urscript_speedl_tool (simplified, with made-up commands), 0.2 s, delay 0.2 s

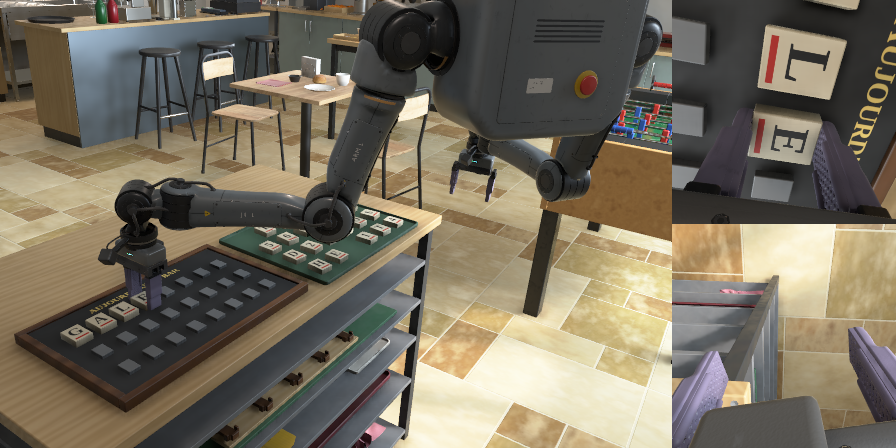R 424 631 1687, -3 100 7, 93 5 -37, 94. L -356 655 1069, -1 100 0, -83 -1 56, 45. Base. Camera 688, 2 41 91, 100 -5 0

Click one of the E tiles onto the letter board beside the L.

right: speedl(in_tool([0.000, 0.000, 0.000, 0.00, 0.00, 0.00]), a=5)
right: rq_move(0)
left: speedl(in_tool([0.010, 0.010, -0.030, -0.01, -0.01, 0.00]), a=5)
left: rq_move(91)
set_base([0.000, 0.000, 0.00])
